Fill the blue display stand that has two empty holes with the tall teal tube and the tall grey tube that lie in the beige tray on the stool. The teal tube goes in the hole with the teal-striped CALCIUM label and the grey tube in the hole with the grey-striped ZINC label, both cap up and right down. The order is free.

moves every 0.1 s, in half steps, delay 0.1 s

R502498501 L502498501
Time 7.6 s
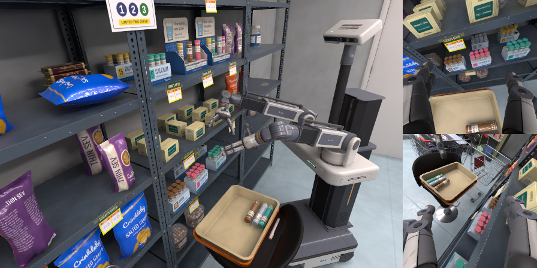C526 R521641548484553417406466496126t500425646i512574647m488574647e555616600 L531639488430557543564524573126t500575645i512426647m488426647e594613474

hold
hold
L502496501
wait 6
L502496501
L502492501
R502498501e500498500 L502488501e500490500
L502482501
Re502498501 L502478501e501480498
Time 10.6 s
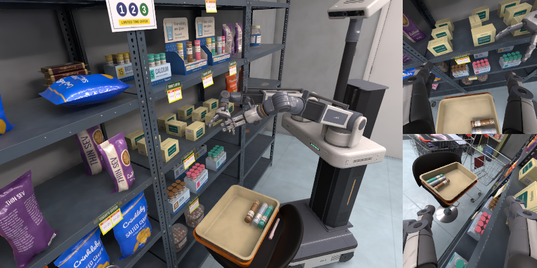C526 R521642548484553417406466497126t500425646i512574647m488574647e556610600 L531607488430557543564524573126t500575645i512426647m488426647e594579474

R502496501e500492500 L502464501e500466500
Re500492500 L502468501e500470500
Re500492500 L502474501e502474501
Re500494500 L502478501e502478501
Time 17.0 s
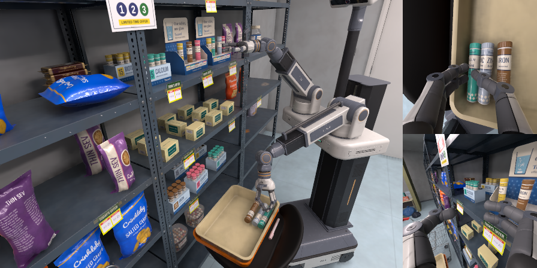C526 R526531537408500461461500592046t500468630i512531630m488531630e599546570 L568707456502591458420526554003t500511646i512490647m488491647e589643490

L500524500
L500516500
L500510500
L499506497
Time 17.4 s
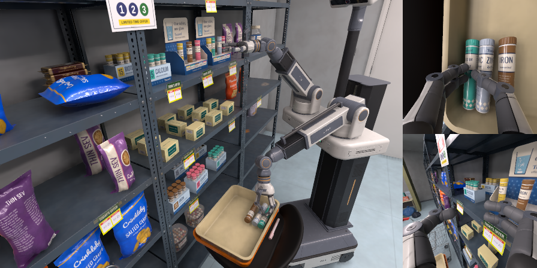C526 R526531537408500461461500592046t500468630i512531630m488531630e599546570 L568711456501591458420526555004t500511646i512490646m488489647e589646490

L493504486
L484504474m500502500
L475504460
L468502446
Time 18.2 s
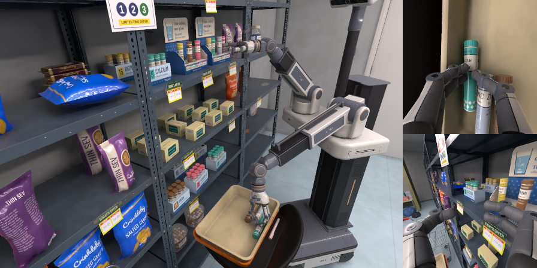C526 R526531537408500461461500592046t500468630i512531630m488531630e599546570 L556712439501591459420526555005t500512646i512490646m488488647e576647474

L459502434
L459502436
L462502444
L466502456t500497499m500505498
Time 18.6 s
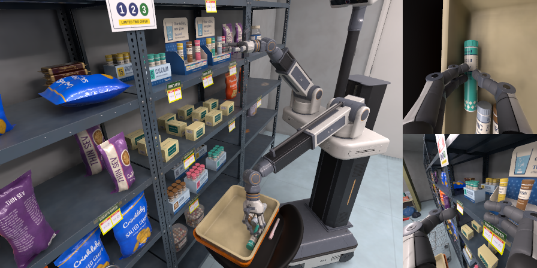C526 R526531537408500461461500592046t500468630i512531630m488531630e599546570 L547712426501591459420526555005t500512645i512490646m488489647e567648463

L468502477
L469502496t500497500
L473502509m500506498
L477502514
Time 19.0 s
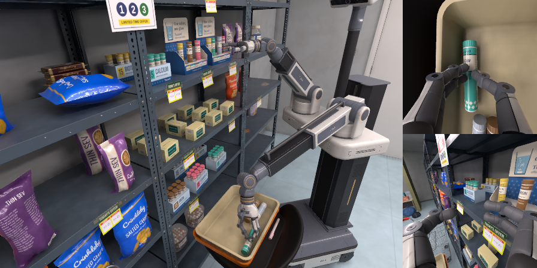C526 R526531537408500461461500592046t500468630i512531630m488531630e599546570 L540712424501591458420526555004t500511646i512490646m488488647e561648461

L483498515501498503500t500508500i500491500m500497498
L491492512503496503500t500519499i500483500m500487498
L501488507502494505500t500521499i500483500m500483498
L507490505501492507500t500512499i500489500m500486500
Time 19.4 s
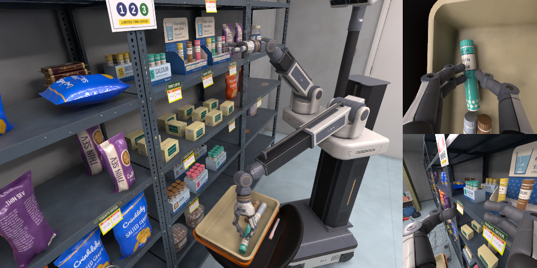C526 R526531537408500461461500592046t500468630i512531630m488531630e599546570 L538711426500591460418523552034t500528645i512476646m488477645e559647462

L507494505503492508500t500504500m500493501
L507496505505492509500
L507496505503492508500t500499501m500499501
L506496507504492506500
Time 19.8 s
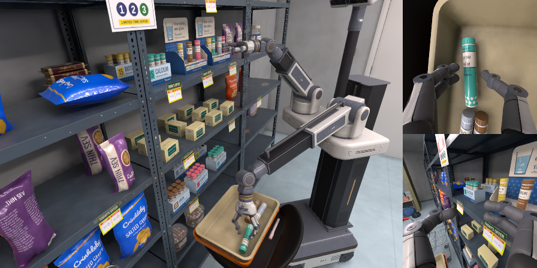C526 R526531537408500461461500592046t500468630i512531630m488531630e599546570 L539711427498592462414518548039t500529645i512473647m488472646e562646462

L506496507504492506500
L507496505504492506500
L505496504502494505500
hold
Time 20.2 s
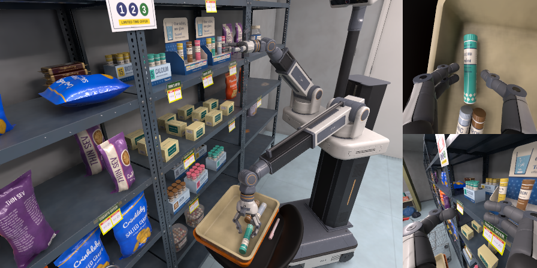C526 R526531537408500461461500592046t500468630i512531630m488531630e599546570 L540710428496593464411513543039t500529646i512473647m488472646e564646462

hold
hold
hold
hold
L500502496502496501500
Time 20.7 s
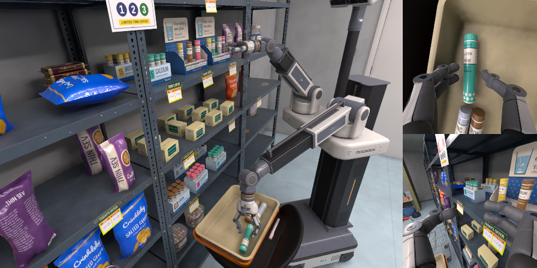C526 R526531537408500461461500592046t500468630i512531630m488531630e599546570 L540710428496593464411513543039t500529646i512473647m488472646e564646462

L499508491501492503500
L499516491499494502500
L501518496
L502518501500498500500
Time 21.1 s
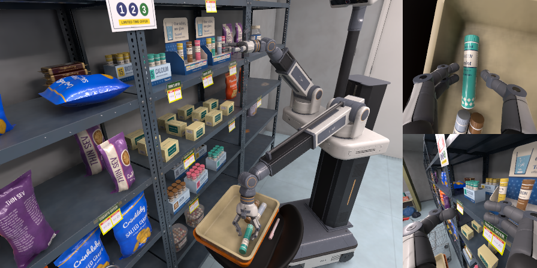C526 R526531537408500461461500592046t500468630i512531630m488531630e599546570 L540714426496593464409512540039t500529646i512473647m488472646e563649460

L502516501
L500510500500500500500
hold
hold
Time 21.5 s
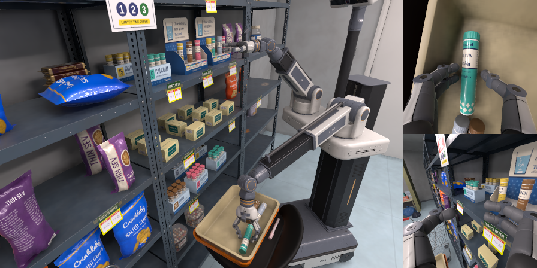C526 R526531537408500461461500592046t500468630i512531630m488531630e599546570 L540717426497593464409512539039t500529646i512473647m488472646e563651460

Lt500495500i500504500m500504500
Lt500494500i500505500
Lt500494500m500505500
Lt500494500i500505500m500504500
Lt500494500i500505500m500504500
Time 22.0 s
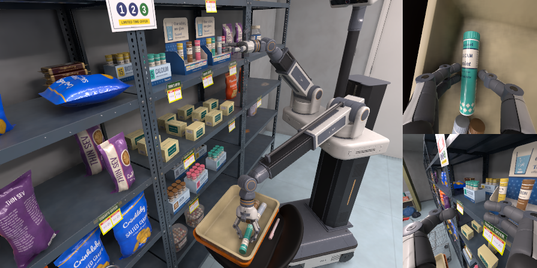C526 R526531537408500461461500592046t500468630i512531630m488531630e599546570 L540717426497593464409512540029t500523646i512477646m488476646e563651460

Lt500494500i500505500m500504500
Lt500498499i500501500m500501500
Lt500491496i500506498m500506498
Lt500484493i500512496m500511496
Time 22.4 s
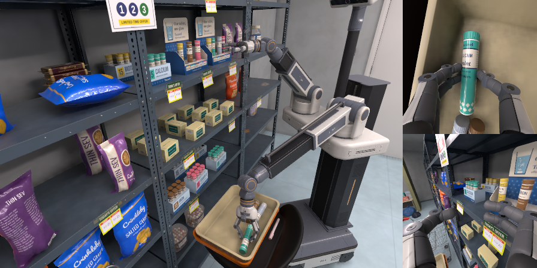C526 R526531537408500461461500592046t500468630i512531630m488531630e599546570 L540717426497593464409512540025t500521646i512479647m488478647e563651460

Lt500480491i500516494m500515495
Lt500481492
Lm500515495
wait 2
L501478503
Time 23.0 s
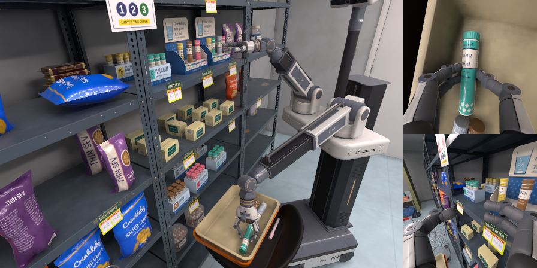C526 R526531537408500461461500592046t500468630i512531630m488531630e599546570 L540717426497593464409512540022t500519645i512480646m488479646e563651460

L502460501499502502500
L504442501501506507500
L506430502504512512500
L503416508503520519500
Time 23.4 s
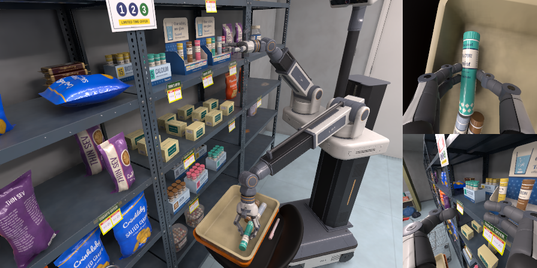C526 R526531537408500461461500592046t500468630i512531630m488531630e599546570 L540708426492594465410508542022t500519645i512480646m488479646e567642460

L500408515503524525500
L500408528504526527500
L498412538505526526500
L495416545505526526500
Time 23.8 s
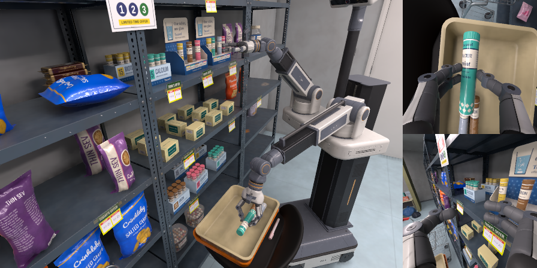C526 R526531537408500461461500592046t500468630i512531630m488531630e599546570 L539687432467591473421489560022t500519645i512480646m488479646e580627462

L493420549504526527500
L493420549504526527500
L493420549504526527500
L493420551505526526500
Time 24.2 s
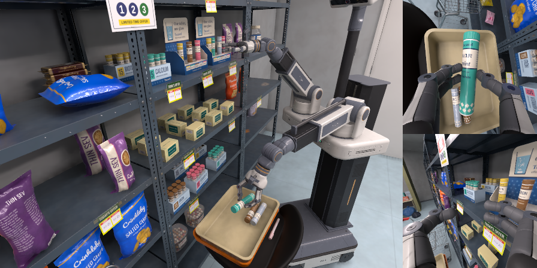C526 R526531537408500461461500592046t500468630i512531630m488531630e599546570 L537672441448584483435474572022t500519645i512480646m488479646e591617466

L493422551505528526500
L493422549506528528500
L493422549506526528500
L493422549505526526500
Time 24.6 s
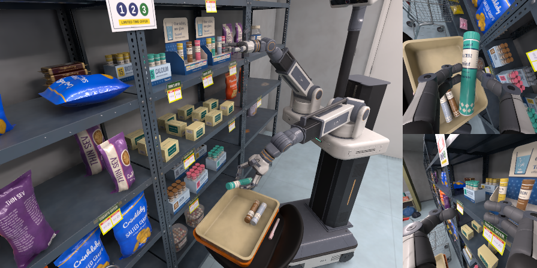C526 R526531537408500461461500592046t500468630i512531630m488531630e599546570 L535655452430572498457460581022t500519645i512480646m488479646e599609468

L491420550505526526500
L491422550506526528500
L491422550506528528500
L491422548504528527500
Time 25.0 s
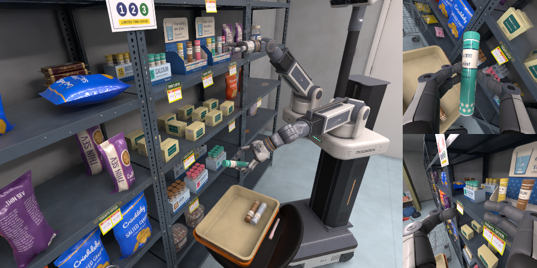C526 R526531537408500461461500592046t500468630i512531630m488531630e599546570 L532638464419556515482451586022t500519645i512480646m488479646e603603469

L491422548504526527500
L491422550505526526500
L491422550507526526500
L491422550506526528500
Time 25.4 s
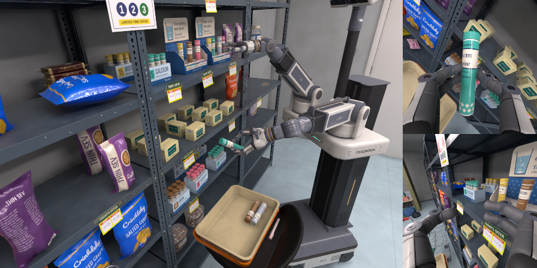C526 R526531537408500461461500592046t500468630i512531630m488531630e599546570 L530621475414539534509448585022t500519645i512480646m488479646e603598469

L491422548504526527500
L489422549504528527500
L489422549506528528500
L489422549506526528500
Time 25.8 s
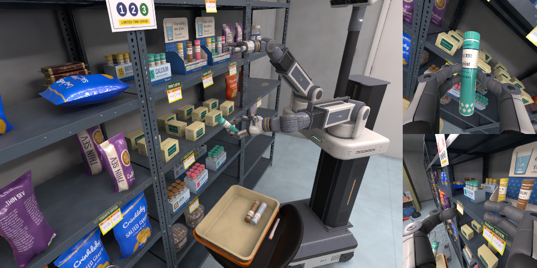C526 R526531537408500461461500592046t500468630i512531630m488531630e599546570 L527604486417520552536449578022t500519645i512480646m488479646e598594468

L491422550505526526500
L491424550505528526500
L489424549506528528500
L489424549506526528500
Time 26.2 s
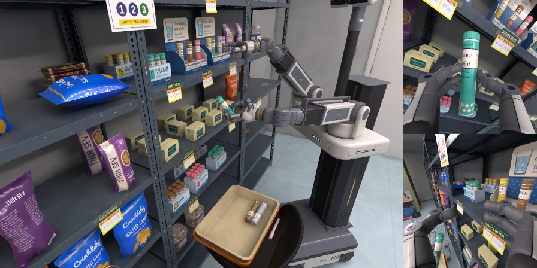C526 R526531537408500461461500592046t500468630i512531630m488531630e599546570 L525587497427502568560456567022t500519645i512479646m488479646e590589469

L488424551504526527500
L487426553505526526500
L489428554507526526500
L489428554506526528500
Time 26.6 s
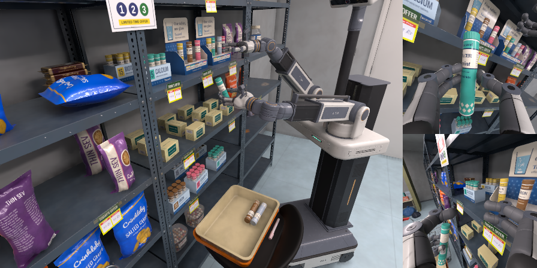C526 R526531537408500461461500592046t500468630i512531630m488531630e599546570 L522571508443486581580468551022t500519645i512480646m488479646e578583471

L489430556504526527500
L488434558504526527500
L490436558505526526500
L490440556506524524500
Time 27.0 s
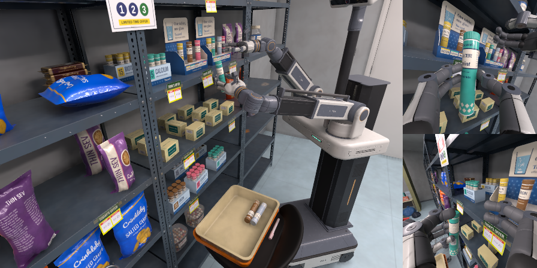C526 R526531537408500461461500592046t500468630i512531630m488531630e599546570 L520556520464474589593484533022t500519645i512480646m488479646e563576477

L490448552504522523500
L493460538503518519500
L496470526502512512500
L501484513502506505500t500482493i500516494m500516494
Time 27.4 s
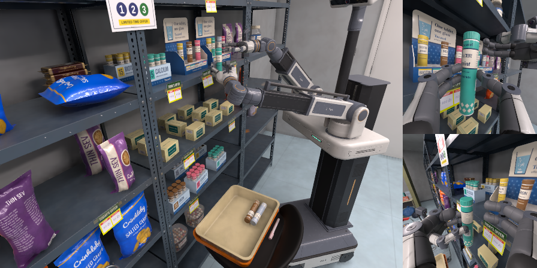C526 R525531537408500461461500592046t500468630i512531630m488531630e599546570 L518546531483467593598499518022t500519645i512480646m488479646e552571482

L502494505
hold
L502496501
hold
